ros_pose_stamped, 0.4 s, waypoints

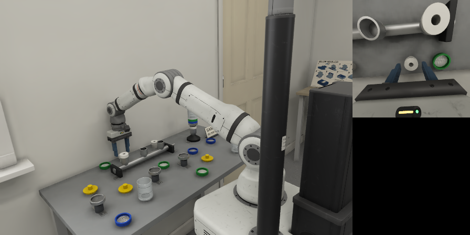R 743 180 52, 0 0 -100, -14 99 0, 56. Base. Camera -382 613 585, 78 -54 -30, -58 -81 -6
pose: {position: {x: 0.7425, y: 0.1800, z: 0.0523}, orientation: {x: 0.072, y: -0.997, z: 0.000, w: 0.002}}
gripper: {position: 0.0564}
base: {forward: 0.0000, left: 0.0000, turn_left: 0.000}

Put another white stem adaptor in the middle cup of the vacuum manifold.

pose: {position: {x: 0.7428, y: 0.1801, z: 0.0361}, orientation: {x: 0.072, y: -0.997, z: -0.001, w: 0.001}}
gripper: {position: 0.0545}
base: {forward: -0.0001, left: 0.0000, turn_left: 0.000}
